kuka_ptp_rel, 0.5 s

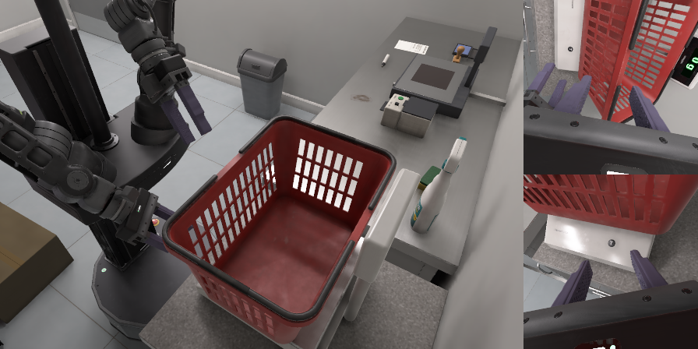R joints -33 -10 -41 146 66 7 69, 471 -168 123, 64 38 -67, 51 -86 0, 61. L joints -55 3 -1 108 -47 56 156, 457 -62 357, 68 -17 -72, 73 0 69, 60. Torso joints 586. Camera 879 -468 807, -38 59 -71, 84 54 0

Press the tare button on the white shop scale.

END
